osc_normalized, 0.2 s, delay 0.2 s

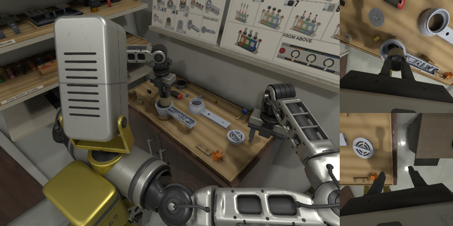R 399 -321 130, 0 0 -100, -1 -100 0, 63. L 446 125 138, 0 -1 -100, 0 -100 1, 24. Base. Camera -106 -347 683, 57 47 -67, 57 -82 -9

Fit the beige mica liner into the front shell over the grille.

[0.000, 0.000, 0.000, 0.000, 0.000, 0.000, -0.15, 0.001, 0.010, -0.036, 0.000, 0.000, 0.000, 0.49, 0.000, 0.000, 0.000]
